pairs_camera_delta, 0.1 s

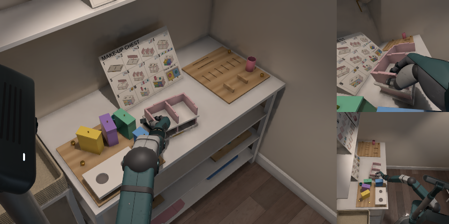R -68 39 1458, -51 -12 85, 81 -38 44, 3, tips 15 36 124, 21 54 125, 4 55 125. Base. Camera 1980, 0 -69 -73

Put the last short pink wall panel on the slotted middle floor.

position x=+1 y=+1 z=+0 rotation rx=-0.1 ry=-0.1 rz=+0.0 grip=-1 thumb thumb_x=+0 thumb_y=-1 thumb_z=+0 index index_x=+0 index_y=+1 index_z=+0 middle middle_x=+0 middle_y=+1 middle_z=+0 | base forward=+0 left=+0 turn_left=+0.0
